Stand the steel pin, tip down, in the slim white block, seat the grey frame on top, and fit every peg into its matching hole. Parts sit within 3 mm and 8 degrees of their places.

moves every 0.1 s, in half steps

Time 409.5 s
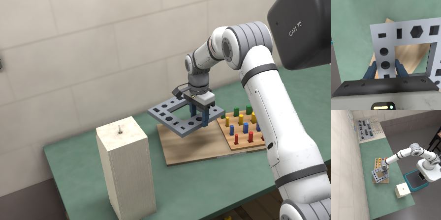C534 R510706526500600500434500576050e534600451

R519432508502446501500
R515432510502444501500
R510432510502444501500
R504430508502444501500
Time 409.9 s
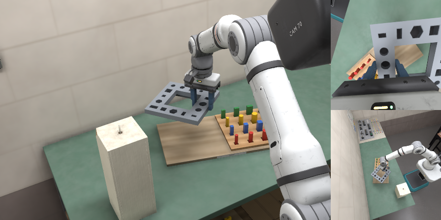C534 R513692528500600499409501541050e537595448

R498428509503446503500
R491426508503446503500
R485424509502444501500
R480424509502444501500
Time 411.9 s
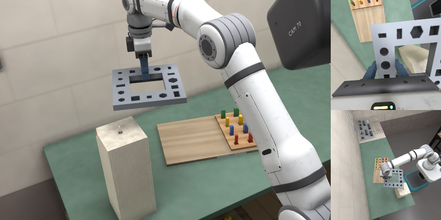C534 R466648508499600500517500401050e520588433

R418500413498454499500
R429500416496464499500
R443502428496474499500
R460500447497482500500
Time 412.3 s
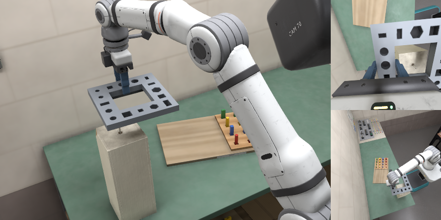C534 R452649491500600500542500409050e515584424

R473500463497490500500
R487500481497496500500
R498498493
hold
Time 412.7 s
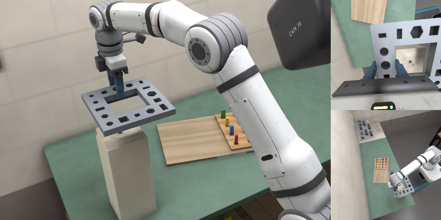C534 R449650488499600500544500410050e514583421

R501494498497500497500
hold
hold
hold
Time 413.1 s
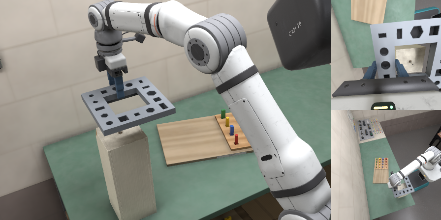C534 R449650488500600500544500410050e513584421

hold
R503496497
hold
R503496497
R503496497497498497500
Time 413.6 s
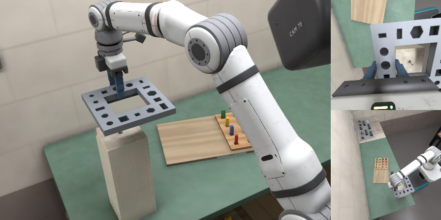C534 R449650488500600500544500410050e513583421

hold
R501496498498500499500
R496502492
R489512478
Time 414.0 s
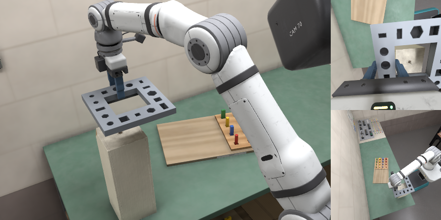C534 R449650487501600500545499411050e513583421

R479524465500500497500
R473532457
R475536461
R488536477497500497500
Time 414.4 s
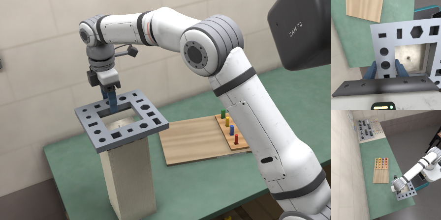C534 R443657480501600501545500411050e511583418

R498530490
R500522497
R501518498
R501516498
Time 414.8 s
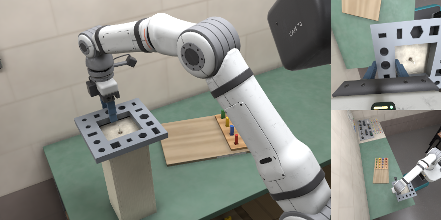C534 R443664479502600500545500411050e510584418

R503512500
hold
hold
R501504498502500501510
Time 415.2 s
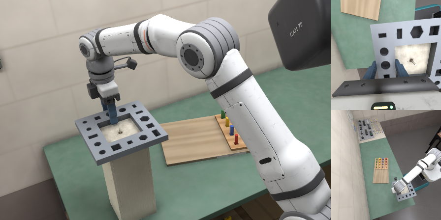C534 R443665478502600500545499411050e509584418

hold
hold
hold
hold
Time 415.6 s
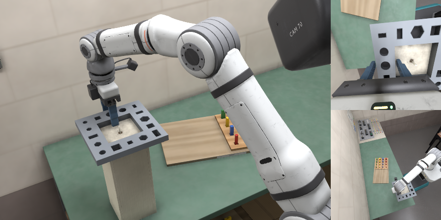C534 R443666478502600501545500411060e510584418

hold
R500490500
R500474500
R502456501
R506446502500502500500
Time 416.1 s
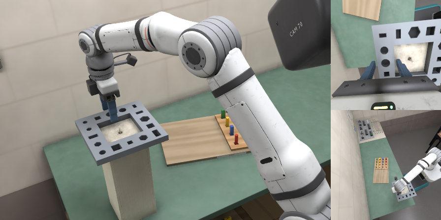C534 R443661478502600501545500411060e510583417

R528450510500506500500
R562468525500510500500
R593486537500514500500
R610500545500516500500
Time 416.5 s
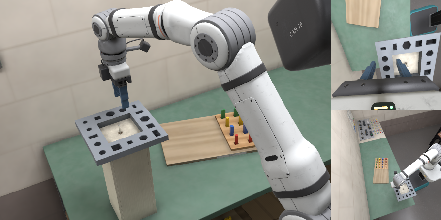C534 R455653484501600501538500408060e518579417

R614512546500518500500
R614526546500520500500
R610538545500520500500
R606550545500520500500
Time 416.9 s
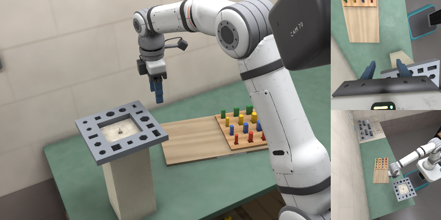C534 R480659494501600500525500403060e529575419

R602556542501518498500
R602560542501518498500
R600562542500520500500
R601562544500520500500
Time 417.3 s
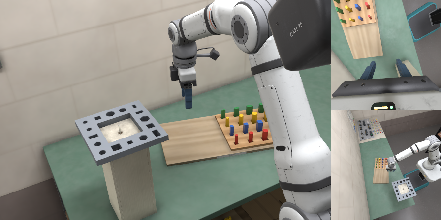C534 R502672504501600500510500401060e536577425

R602562542500518500500
R601562541501518498500
R601562541501520498500
R601562541500520500500
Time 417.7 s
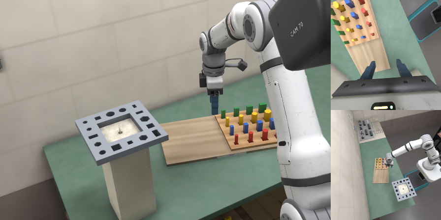C534 R524685513501600500496500400060e543581434

R601562541500518500500
R602562542503518500500
R601562544503520500500
R601562541500520500500
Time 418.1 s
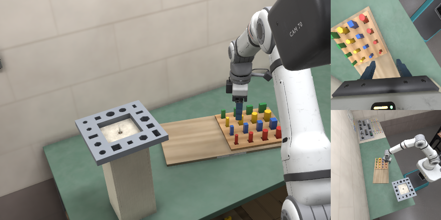C534 R546699523500600500482500402060e553589445

R600562542500518500500
R598562541500518500500
R586564534501516498500
R564568526501512498500
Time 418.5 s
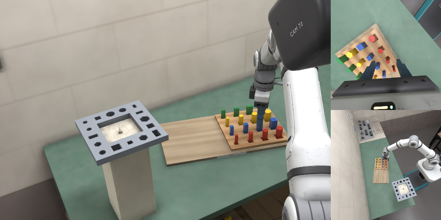C534 R566713531500600500469499405060e563601455

R539562516501508498500
R516548508
R506528502
R500512500
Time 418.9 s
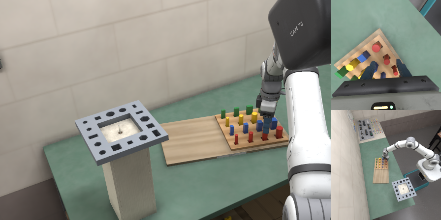C534 R572724534500600500465500406060e566609460

hold
hold
hold
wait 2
R499500502
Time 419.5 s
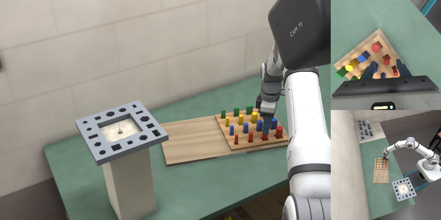C534 R571724534500600500465500406060e566609460

hold
hold
hold
R496510499500500500472
R491524498
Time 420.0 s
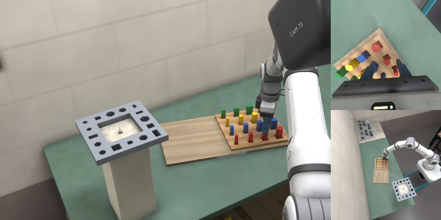C534 R571725534500600500465500406060e566609460

R491532498
R497530497
R501516498
hold
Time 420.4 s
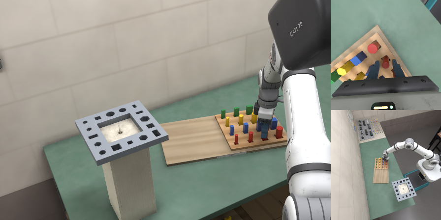C534 R570731534500600500465500406032e565612462

R500500500
hold
hold
hold
R500498500499500502479
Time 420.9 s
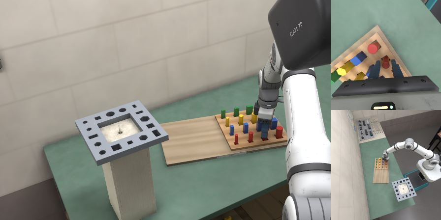C534 R570731534500600500465500406032e565613462

hold
hold
hold
hold
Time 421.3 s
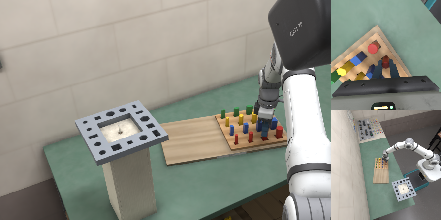C534 R570731534500600499465499406018e565613462

hold
R500490500501500498492
R500474500
R498452499
R494432495499502502500
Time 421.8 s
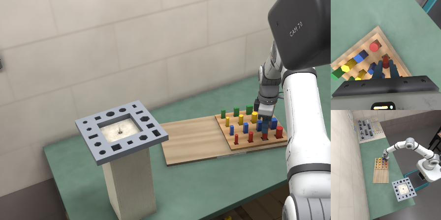C534 R570725534500600500465500406018e565609460

R473420489
R444416477500502500500
R421418467500504500500
R408424461500506500500
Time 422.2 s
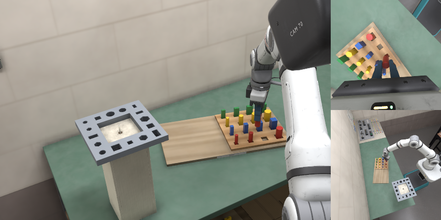C534 R559708529500600500463500407018e559597452

R402428459500506500500
R399428459497506500500
R399428459497506500500
R399430459499504502500
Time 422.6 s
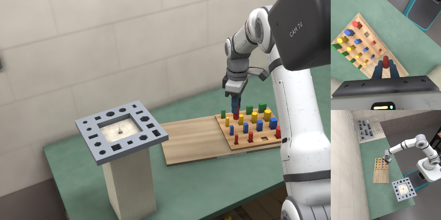C534 R538692520501600500459500409018e549586441

R399430459499504502500
R400428458499506502500
R401428461500506500500
R401428461500506500500
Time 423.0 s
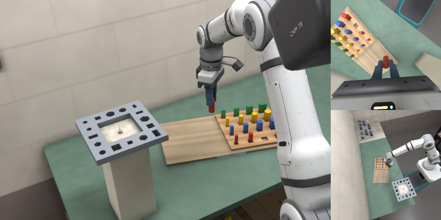C534 R516677511501600500455500411018e541579430

R399430459499506502500
R400430458499506502500
R402428459
R400430458500504500500
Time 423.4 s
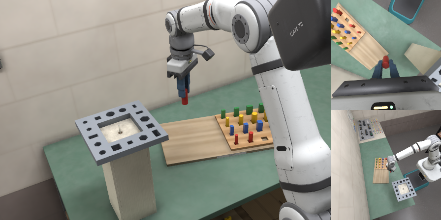C534 R495661501500600500452500412018e534575422

R399432459499506502500
R396438460499506502500
R393448457500506500500
R389462453498506499500
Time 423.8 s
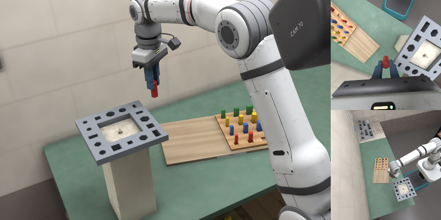C534 R472648492501600500448501415018e526575418

R394480455499504502500
R408500464499504502500
R436516474
R467530486
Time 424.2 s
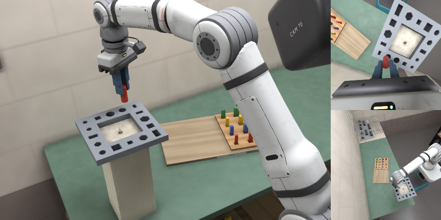C534 R453647484501600500445500416018e517579418

R488528496
hold
hold
hold
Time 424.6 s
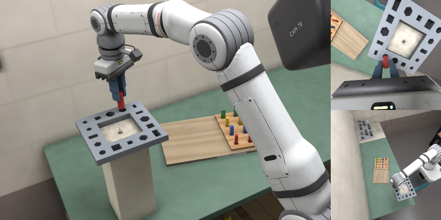C534 R451650483500600499445500416018e516580418

hold
hold
R503508500502502501500
R503518500
R503520500
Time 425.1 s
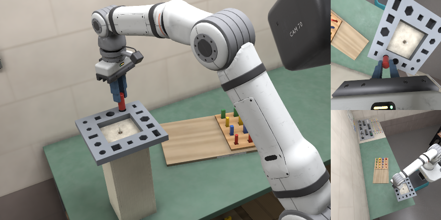C534 R451652483500600500444500417018e516580418

R500520500
R500518500
R500516500
hold
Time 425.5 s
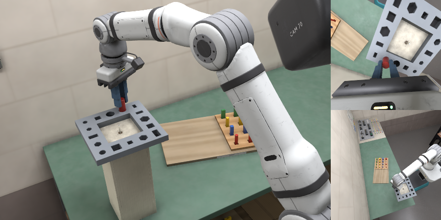C534 R451656483500600500445500417018e516580418

hold
R500502500500500500517
hold
hold
hold
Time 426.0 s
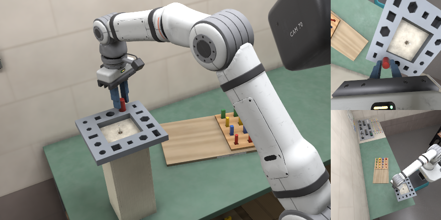C534 R451657483500600500445500417030e516580418

hold
hold
R500496500
R500482500
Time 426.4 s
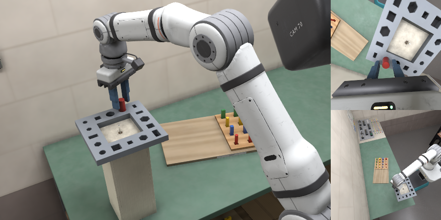C534 R451656483500600500445500417035e516580418

R503466500
R512454502
R526452509500502500500
R559468522500504500500
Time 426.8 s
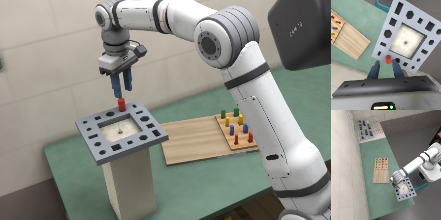C534 R455647485500600500444500417035e518578417

R592492536500506500500
R610512543500506500500
R614526544500506500500
R612540542500506500500
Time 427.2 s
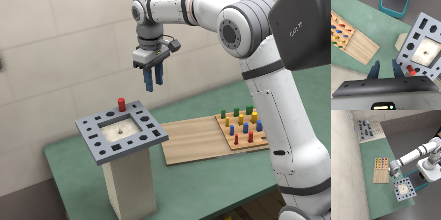C534 R479651494499600500440500420035e528574418

R610550543501506498500
R607556540501508498500
R605560539500508500500
R605562539498506499500
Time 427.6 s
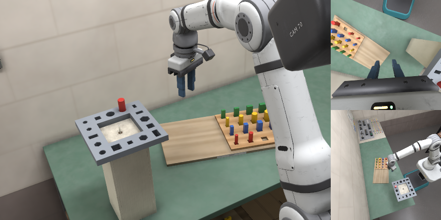C534 R502663503499600500436499423035e537574422

R604562540500506497500
R604564540501508498500
R604562540501508498500
R605562539501506498500
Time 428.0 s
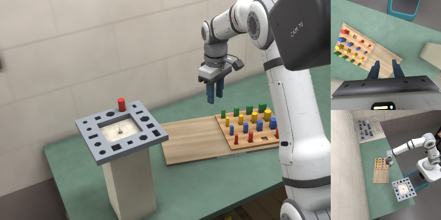C534 R525677512500600500432500427035e544578430

R604562540500506500500
R602562539500506500500
R605562539501508498500
R605562539501508498500
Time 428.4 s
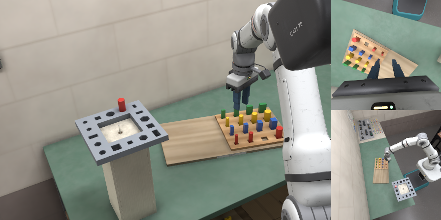C534 R547691521500600499428499430035e552584440

R604562540501506498500
R604562540501506498500
R602562539500508500500
R602562539500508500500
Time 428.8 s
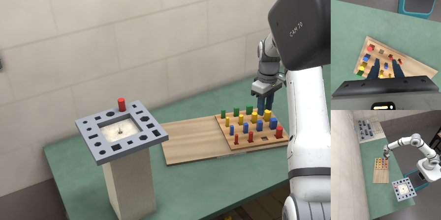C534 R569704530499600499425499434035e563595450

R596566537501506498500
R573570528501504498500
R546572517
R521560509
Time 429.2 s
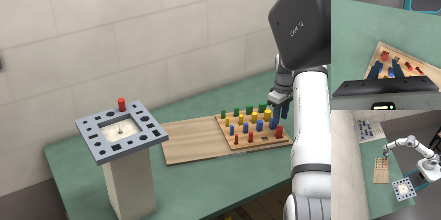C534 R583720536500600499423499436035e572608459

R506542502
R500520500
hold
hold
hold
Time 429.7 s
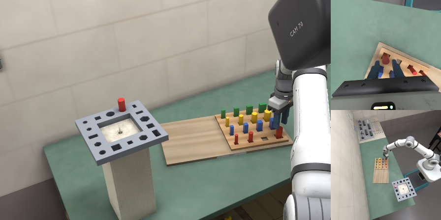C534 R584724536500600499423500436035e572612461

R499514502
R499528502
R499534502
R500528500
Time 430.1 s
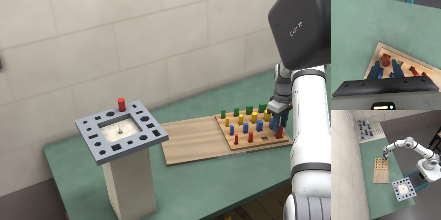C534 R583729536500600499423500436035e573615462

R500516500
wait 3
R501500498500500500479
hold
hold
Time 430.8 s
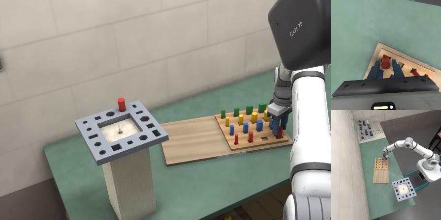C534 R584731536500600499423500436035e573616463

hold
hold
hold
hold
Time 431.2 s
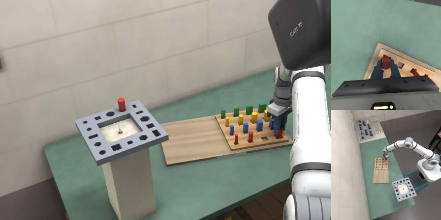C534 R584731536500600499423500436023e573616463

hold
R500490500
R500474500
R500456500
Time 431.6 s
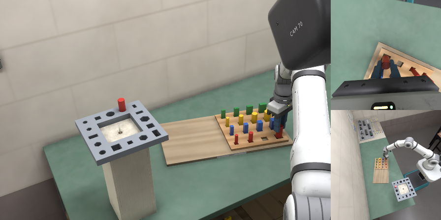C534 R584727536500600500423500436022e573614462

R498442499
R488430496500502500500
R470420489
R445418479500502500500
